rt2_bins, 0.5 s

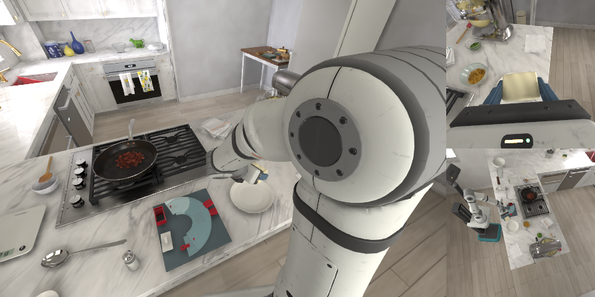R 466 -32 252, 45 -61 -65, -80 -60 1, 68. Base. Head -7 39. Camera 9 140 736, 77 -9 -63, -12 -99 0

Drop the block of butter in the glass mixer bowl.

0 128 129 128 127 128 128 103 135 127 157 128 128
